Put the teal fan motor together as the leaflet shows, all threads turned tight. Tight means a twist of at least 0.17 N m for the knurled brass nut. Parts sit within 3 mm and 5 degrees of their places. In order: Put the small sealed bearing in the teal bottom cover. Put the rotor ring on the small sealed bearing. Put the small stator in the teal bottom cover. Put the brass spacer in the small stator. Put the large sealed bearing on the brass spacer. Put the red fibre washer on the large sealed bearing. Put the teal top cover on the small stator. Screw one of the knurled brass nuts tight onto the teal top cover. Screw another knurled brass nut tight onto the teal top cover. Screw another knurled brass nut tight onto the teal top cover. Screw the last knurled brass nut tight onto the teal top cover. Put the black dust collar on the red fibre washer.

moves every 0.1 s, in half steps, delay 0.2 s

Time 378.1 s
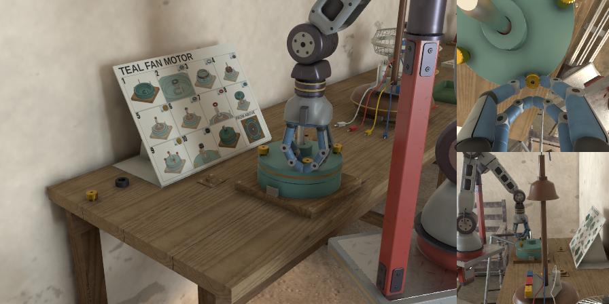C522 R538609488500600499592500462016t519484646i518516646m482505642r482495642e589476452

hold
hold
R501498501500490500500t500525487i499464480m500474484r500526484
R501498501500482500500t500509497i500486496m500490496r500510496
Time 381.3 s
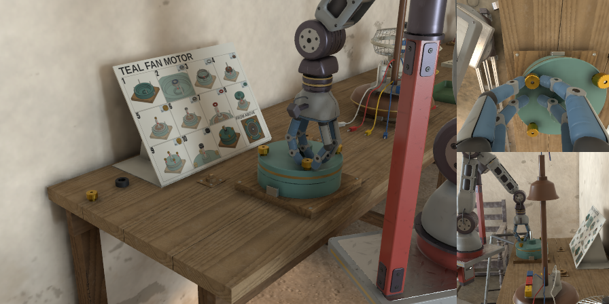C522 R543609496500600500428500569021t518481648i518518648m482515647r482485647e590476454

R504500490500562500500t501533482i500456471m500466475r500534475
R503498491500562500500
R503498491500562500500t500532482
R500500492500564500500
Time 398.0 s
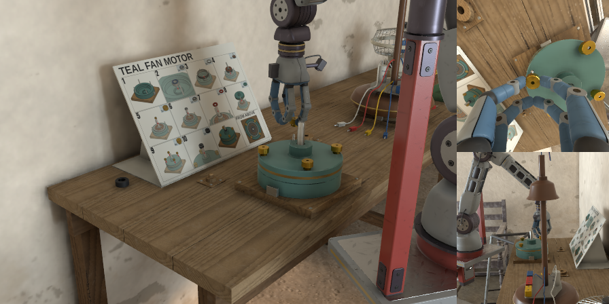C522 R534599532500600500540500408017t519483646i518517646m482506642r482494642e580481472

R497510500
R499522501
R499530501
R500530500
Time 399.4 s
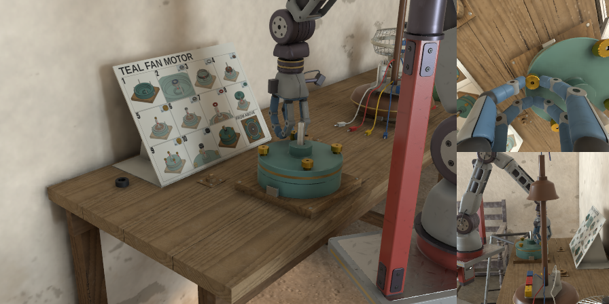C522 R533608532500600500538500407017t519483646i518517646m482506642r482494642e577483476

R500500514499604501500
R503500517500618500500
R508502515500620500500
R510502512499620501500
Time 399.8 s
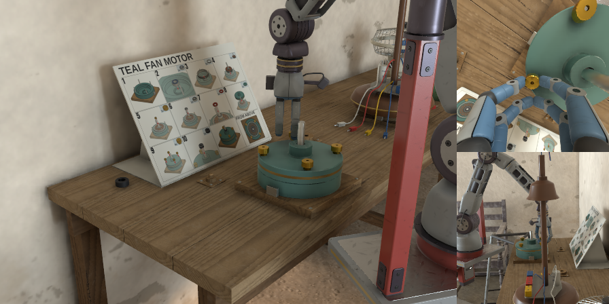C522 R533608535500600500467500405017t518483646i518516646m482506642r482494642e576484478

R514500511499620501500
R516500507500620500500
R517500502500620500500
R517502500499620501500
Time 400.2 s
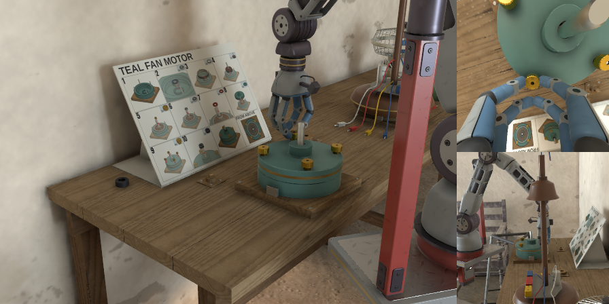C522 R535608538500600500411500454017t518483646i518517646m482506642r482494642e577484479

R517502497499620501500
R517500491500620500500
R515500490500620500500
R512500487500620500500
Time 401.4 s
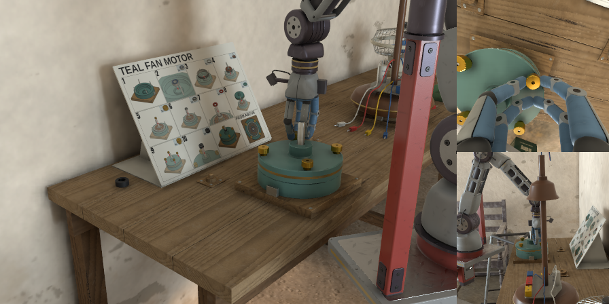C522 R541608532500600500553500585017t518484646i518518647m482506642r482494642e581482475

R483500492499620501500
R481500496499618501500
R483500500500618500500
R483500503500620500500
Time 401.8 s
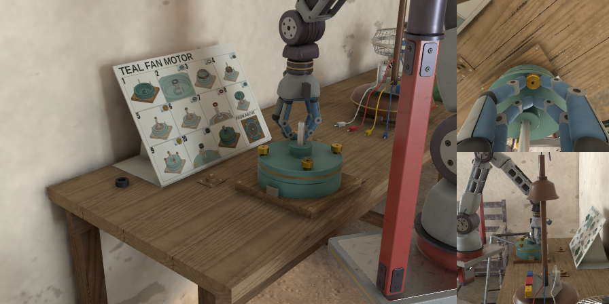C522 R537608530500600500600500503017t519484646i518518647m482506642r482494642e579482474

R486500506501612501500
R493500504501570501500
R497500500500526500500
hold
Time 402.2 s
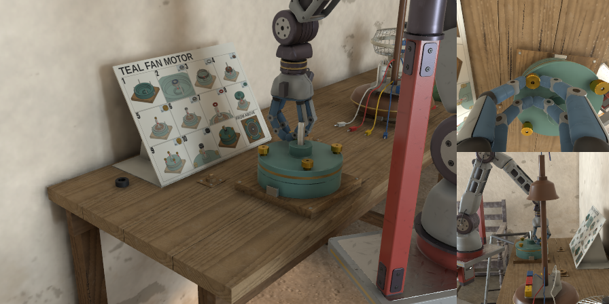C522 R535608531500600501578500438017t519483646i518517646m482506642r482494642e578482475

hold
R501500499499492501500t500510496i500486495m500494498r500506498
R503502497500484500500t500504498i500495498m500498499r500502499
R504500496500474500500t500499500i500501500m500501500r500499500
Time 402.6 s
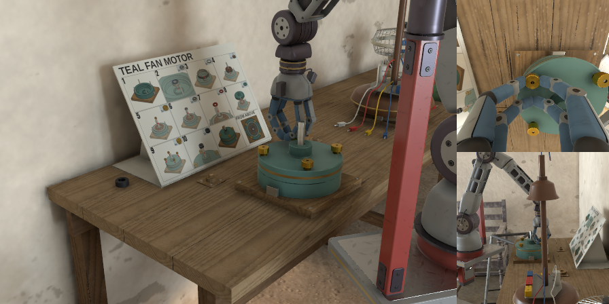C522 R535608531500600500576500434017t519483646i518517646m482506642r482494642e578483475

R504500496500462500500
R510500495500430500500i500501500m500501500r500499500
R515498495500398500500t500499500i500501500
R518496498500384500500t500497500i500503500m500503500r500497500
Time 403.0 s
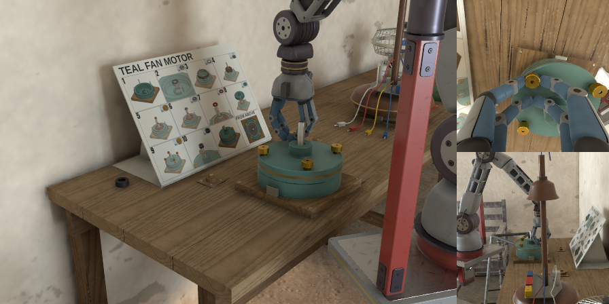C522 R535608530500600500589500454021t519481646i518519647m482507643r482493643e578482474

R518496501501382499500t500497500i500503500m500503500r500497500
R517498505501380499500m500505501r500495501
R516500509500380500500t499500500i500501500m500508502r500492502
R513500512500380500500m500509503r500491503
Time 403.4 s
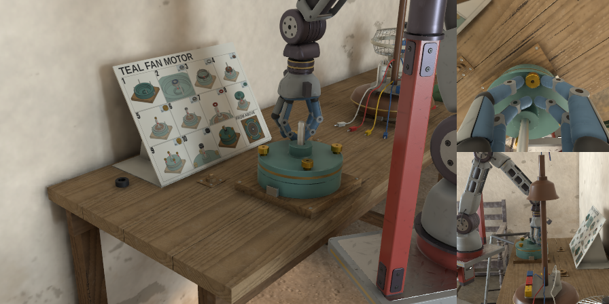C522 R539608530500600500593500536027t519478647i518522647m482510643r482490643e580481473

R510500515501380499500m500508503r500492503
R508500518501380499500
R505500518501380499500m500503501r500497501
R499500518500380500500
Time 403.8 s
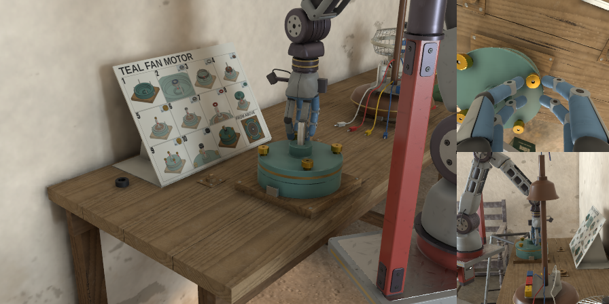C522 R542608532500600500532500595027t518478647i518522647m482519646r482481646e581482474

R493500519500380500500
R491500516501380499500m500501500r500499500
R488500513501380499500
R485500510501380499500
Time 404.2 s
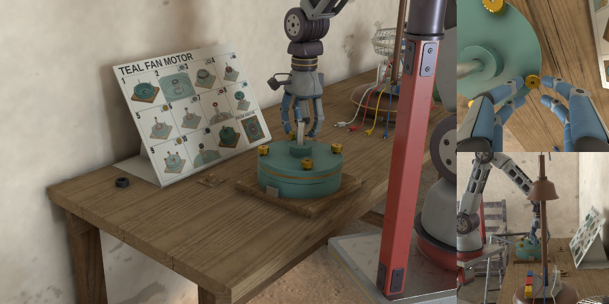C522 R541608536500600500448500585027t518478647i518522647m482521646r482479646e581483477

R485500508500380500500
R483498503500380500500
R482500499501380499500
R480500495501380499500
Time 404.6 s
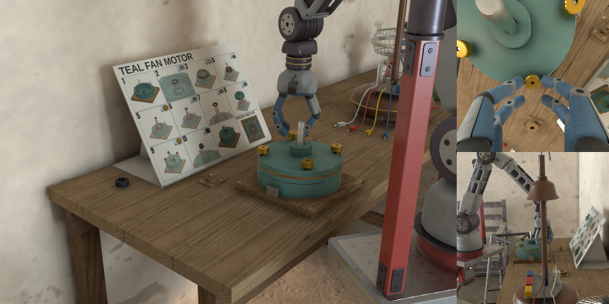C522 R538607538499600500401500514027t518478647i518522647m482522646r482478646e579484478

R483502492501380499500
R486500489500380500500
R490500485500380500500
R492500485501380499500
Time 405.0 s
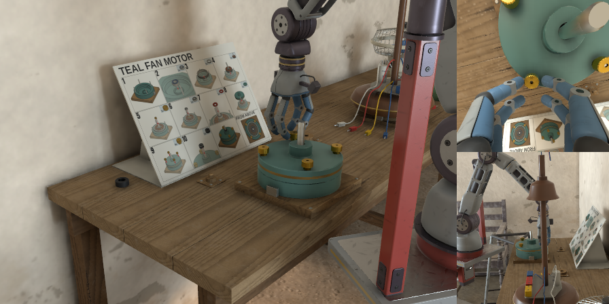C522 R534608537500600500434500425027t518478647i518522647m482522646r482478646e577484478

R497500483501380499500
R501500482500382500500
R502500483500390500500
R502500489501428499500
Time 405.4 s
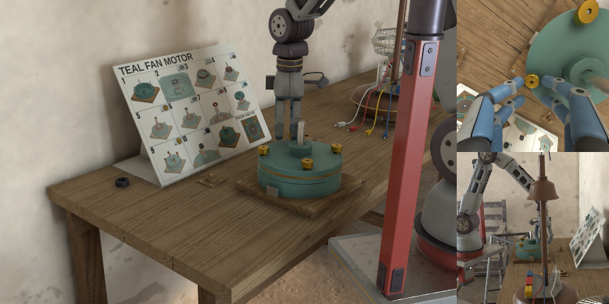C522 R533608533500600500515500401027t518478647i518522647m482522646r482478646e577483476

R501500496
R500500500500496500500
hold
hold
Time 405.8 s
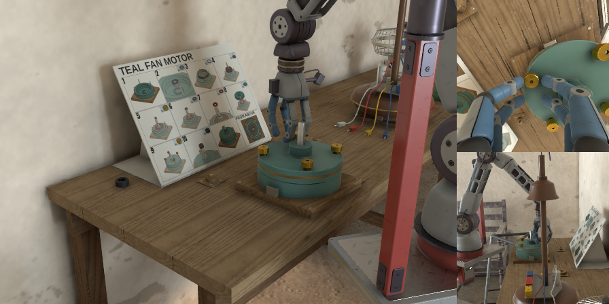C522 R533608532500600500545500411027t518478647i518522647m482522646r482478646e577483475

R499502501500506500500t501502500i500498500m500499500r500501500
R499504504500512500500t501505500i500495500m500495500r500505500
R499504504500516500500t500505500i500495500
R499502504500522500500t500505500i500495500m500495500r500505500
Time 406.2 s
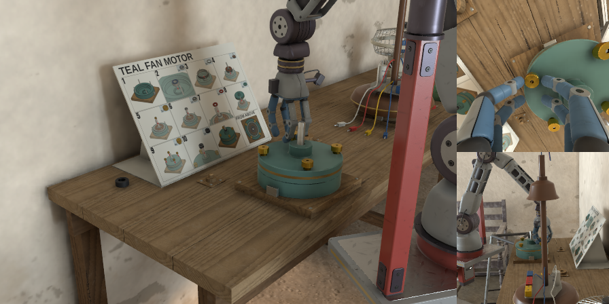C522 R533608532500600500543500410025t518479647i518521647m482521646r482479646e577483476

R497502509500558500500t500501500i500499500m500498500r500502500
R498502514499598501500t500509496i500487495m500489496r500511496
R500500517499618501500t500517492i500475489m500478490r500522490
R505500518499620501500t500523489i500468483m500472485r500528485
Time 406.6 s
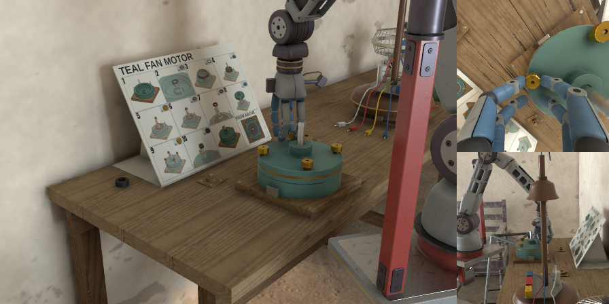C522 R533608533500600500512500401020t518482647i518519647m482516646r482484646e577484477

R509500517500622500500t500523489m500480489r500520489
R512498514500622500500t500524488i500468483m500481489r500519489
R514498511500622500500t500524489
R516498507499622501500
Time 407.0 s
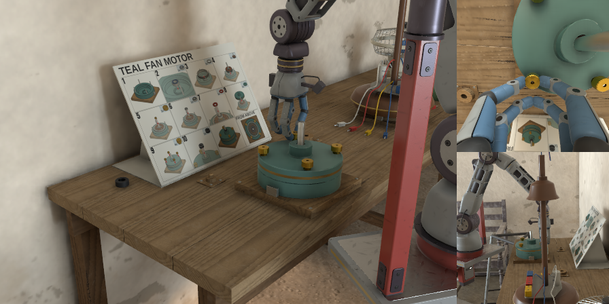C522 R534609537500600500431500428016t518483646i518516646m482505642r482495642e576484479

R517498502499622501500
R517498500500622500500
R517498494500622500500i500469484m500482490r500518490
R514498491499622501500
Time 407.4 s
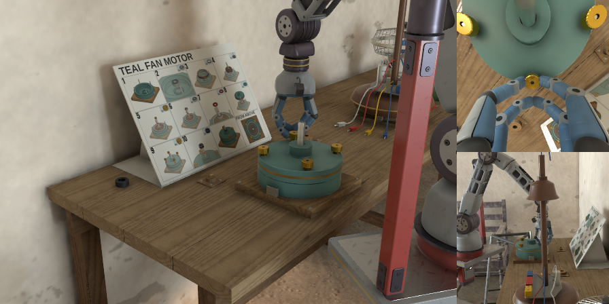C522 R538609539500600500400500508016t518483646i518516646m482505642r482495642e578484480

R512498487500622503500
R509498484501622501500t501523490i499470485
R505498483500622500500
R502498483499622501500t501522490i499470485m500483491r500517491
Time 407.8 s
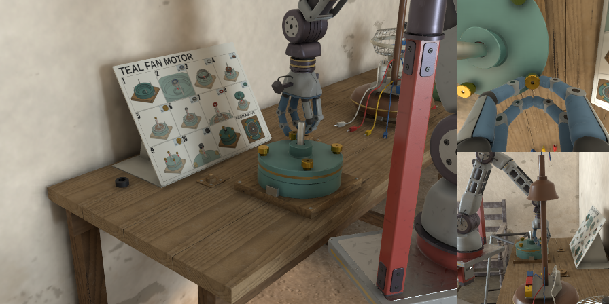C522 R541609537500600500444500583016t518484646i518516646m482505642r482495642e580483478

R497498483500624503500i499471486m500484492r500516492
R492498482501624501500t500521490i499472486m500485492r500515492
R488498483501622501500t500520491i499473487m500486493r500515493
R484498488500622503500i499473487r500514493
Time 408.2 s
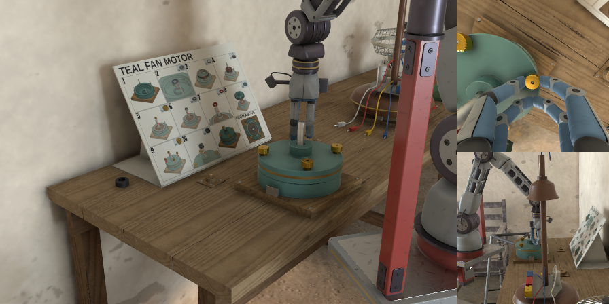C522 R542609533500600500529500596016t518483647i518516646m482505642r482495642e581482476

R483498489499622501500
R481498493500622500500i499474488
R480498498501622501500t501519492i499474488m500487493r500513493
R479498502501622501500i499474488
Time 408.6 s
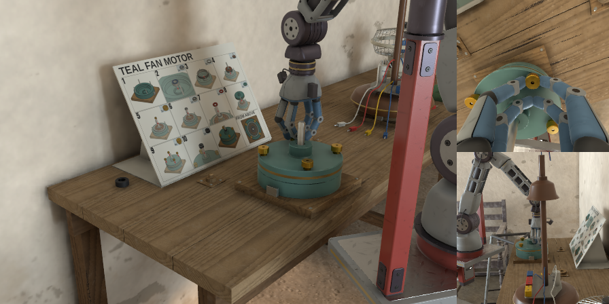C522 R539609530501600500596500527017t518484646i518517646m482505642r482495642e580482474

R480498506499622501500i499474488
R483498509500612500500i499475488m500488494
R489498506501572501500t500518492i499475489r500512494
R496498504501528501500i499476489
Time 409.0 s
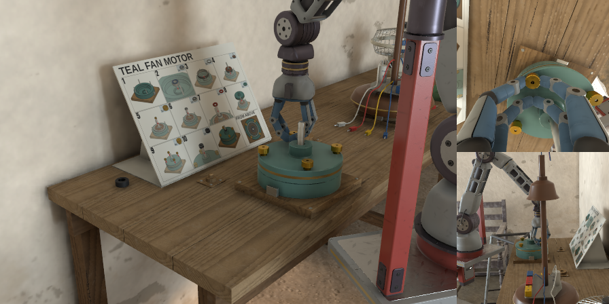C522 R535609530500600499588500452017t519484647i518517647m482505642r482495642e578482475

Ri499476489m500489494r500511494
Rt500517493i499476490m500489495
Rt500513495i499482493m500492496r500508496
R500498500500490500500t500505499i500493498m500497499r500503499
R501498499500482500500t500499500i500500499m500500499r500499500
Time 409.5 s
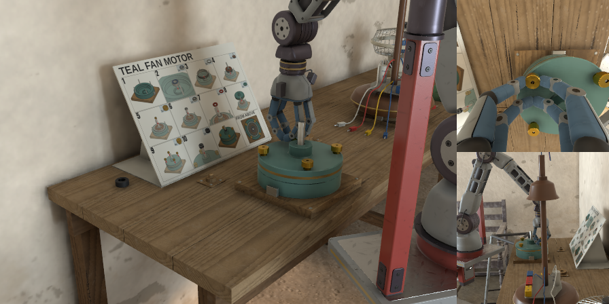C522 R534609531500600500575500434017t518484647i518517647m482506642r482495642e578483475

R504500498501474499500i500501500m500501500
R506500497501462499500
R510498495500430500500t500499500m500501500r500499500
R515496495500400500500t500497500i500502500m500503500r500497500
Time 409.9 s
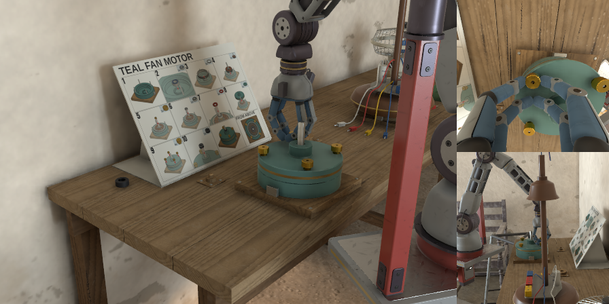C522 R535608530500600500584500445021t518482647i518519647m482507643r482493643e578483475

R518496498500384500500t500495499i500504499m500508501r500491501
R517498502501380499500t500495499m500511502r500489502
R517498505501380499500t500499500i500502500m500510503r500490503
R514500508500380500500m500507502r500493502
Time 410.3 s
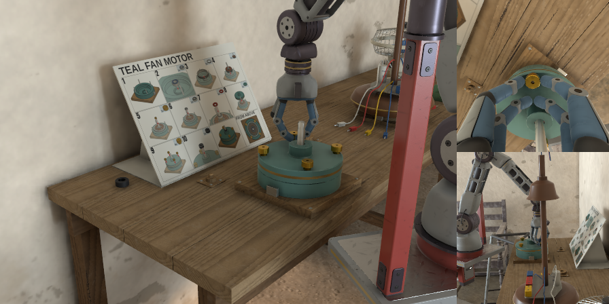C522 R538608530500600500600500504026t518479647i518521647m482510643r482490643e580482474

R513500512500380500500i500499500m500504502r500496502
R510500515501380499500
R509500517501380499500m500502501
R503500517500380497500
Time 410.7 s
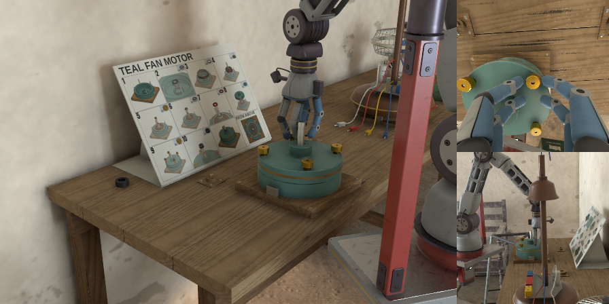C522 R541608532500600500561500579029t518478647i518523647m482520646r482479646e581482474

R499500518500380500500
R493500519500380500500
R492500517501380499500
R488500513501380499500
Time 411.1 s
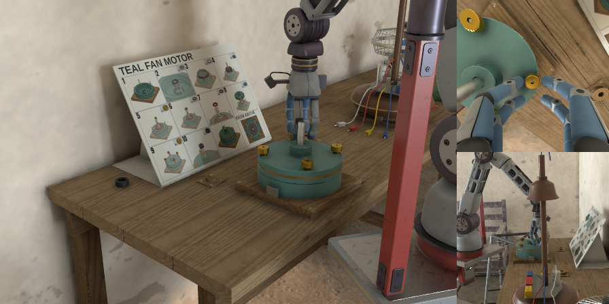C522 R542608535500600500478500598028t518478647i518522647m482522647r482478647e581482476

R485500510500380500500
R482500508500380500500
R483500503501380499500
R482500499501380499500
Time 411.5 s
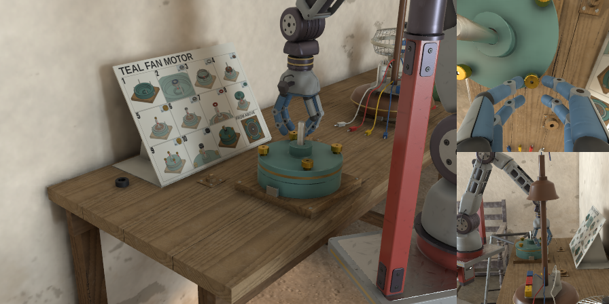C522 R539608538500600500411500545028t518478647i518522647m482522647r482478647e579484478

R481500496500380500500
R483500492500380500500
R487500488501380499500
R490500485501380499500
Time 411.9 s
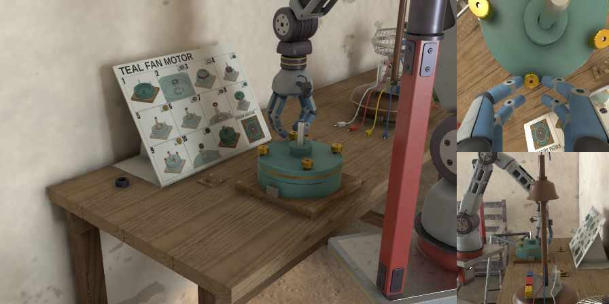C522 R535608538500600500408500460028t518478647i518522647m482522647r482478647e577484479

R492500485500382500500
R497500483500382500500
R501500482501380499500
R502500483501388499500
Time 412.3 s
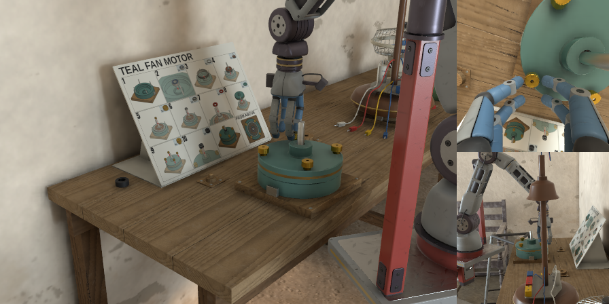C522 R533608535500600500472500404028t518478647i518522647m482522647r482478647e576484478

R501500490500428500500
hold
R501500499500496500500
hold
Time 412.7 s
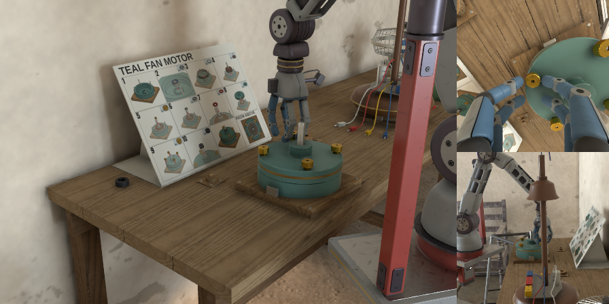C522 R533608532500600500545500411028t518478647i518522647m482522647r482478647e577483476

R500500500t500502500i500498500m500498500r500502500
R499504501500506500500t500505500i500495500m500495500r500505500
R499506501500512500500t500505500i500495500m500495500r500505500
R499504501500516500500t500505500i500495500m500495500r500505500
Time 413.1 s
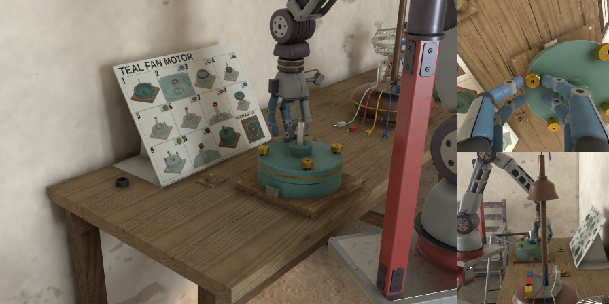C522 R533608532500600500545500411026t518479647i518521647m482521647r482479647e577483476

R499502504500522500500t500504498i500494498m500495498r500505498
R499502510500558500500t500513495i500482493m500484493r500516493
R499500516499598501500t500520490i500471485m500474486r500526486
R500500517499618501500t500522489i500469483m500475486r500525486
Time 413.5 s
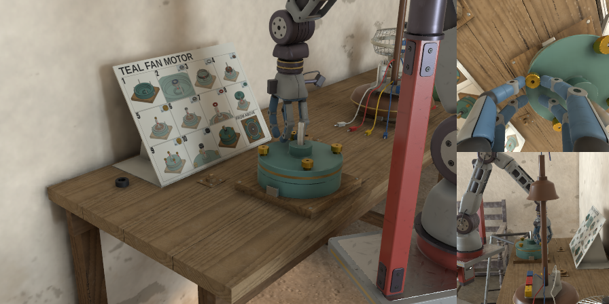C522 R533608533500600500530500405020t518482647i518518647m482514646r482486646e576484477

R505500518500622500500t500523489i500469484m500481490r500519490
R509498517500622500500
R512498514499622501500
R514498511499622501500m500481490
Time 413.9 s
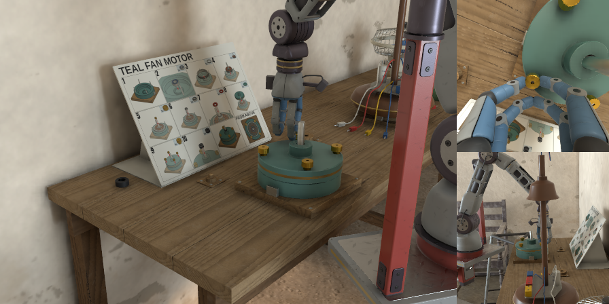C522 R533609536500600500458500409016t518484646i518517646m482505641r482495641e576484479

R516498507500622500500
R517498502500622500500
R517498500499622501500
R515498495499622501500
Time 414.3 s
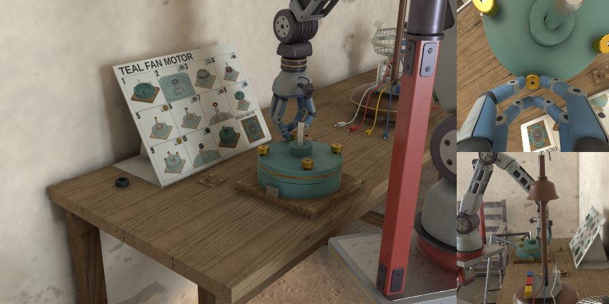C522 R537609539500600500401500486016t518483646i518516646m482505642r482495642e578484480

R514498491500622500500
R511498488500622500500
R510498487500622503500
R507498484500622503500
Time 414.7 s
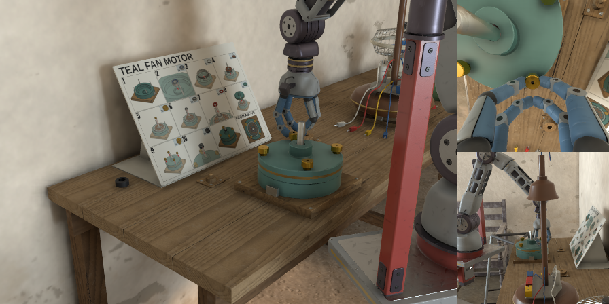C522 R541609537501600500427501568016t518483646i518516646m482505642r482495642e579483478

R502498483501622501500
R497498483500622500500
R494498483499622501500
R490498485500622503500
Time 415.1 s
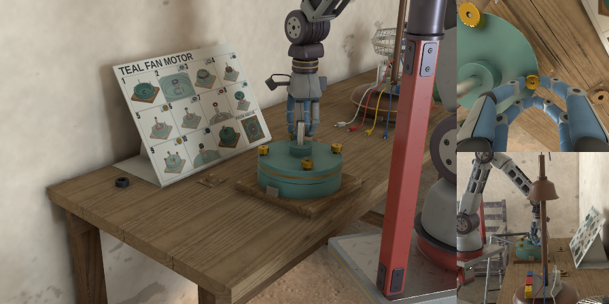C522 R542609534500600500507500600016t518484646i518516646m482505642r482495642e581482476

R485498486501622501500
R483498489500622500500
R481498493500622500500
R480498498501622501500
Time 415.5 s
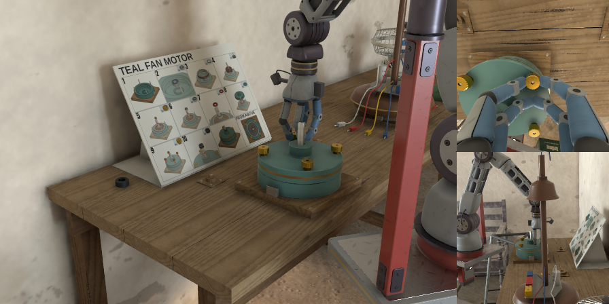C522 R540609531500600500575500566016t518484646i518517646m482505642r482495642e580482474

R480498501501622501500
R480498506499622501500
R483498509499614501500
R489498506500574500500i499469484r500519489
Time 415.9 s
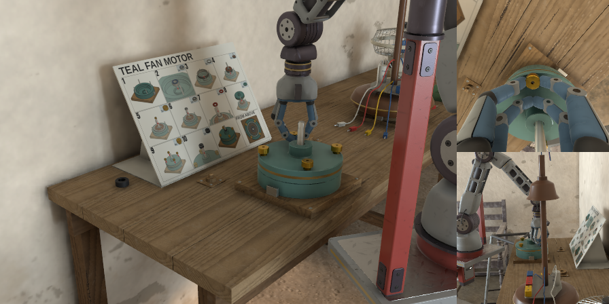C522 R537609530500600500599500483016t518484646i518517646m482505642r482495642e579482474

Rt501522490i499468484
Ri499468484
Ri499468484
Ri499468483
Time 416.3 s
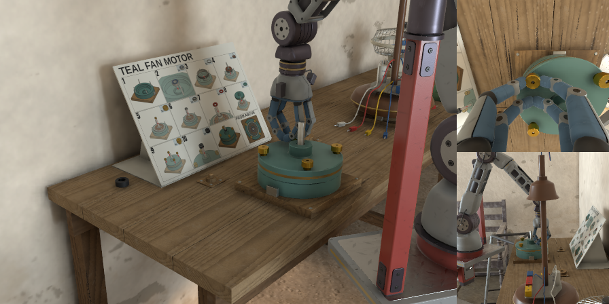C522 R534609531500600499575500434016t518484646i518517646m482505642r482495642e577483476

Ri499468483
R500498500500496500500t500511495i499483493m500490495r500510495
R501498499500490500500t499500500i500499500m500499500r500501500
R504498498501480499500t500499500i500501500m500501500r500499500
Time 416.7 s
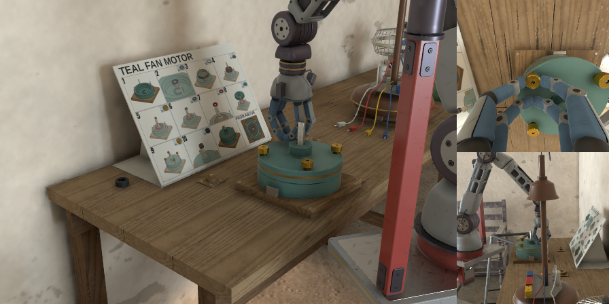C522 R534609531500600500576500435017t518484646i518517646m482505642r482495642e577483475

R504500498501470499500
R507500496500448500500t500500499m500500499r500500499
R513498495500414500500t500499500i500500499m500501500r500499500
R517496497500390500500t500496500i500503500m500503500r500497500
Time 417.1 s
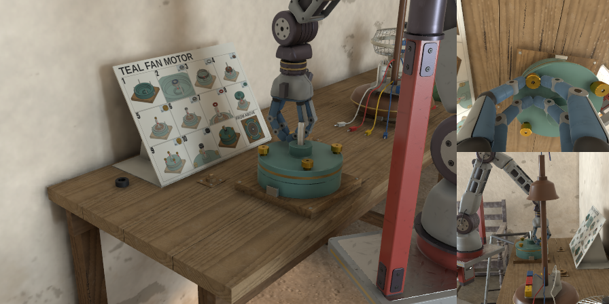C522 R535609530500600500586500449022t518482646i518520647m482507643r482493643e578483475

R517496500500382500500i500503499m500503500r500497500
R519496504500380500500t500498500i500502500m500504501r500496501
R517498508501380499500m500508502r500492502
R516500509501380499500m500509503r500491503
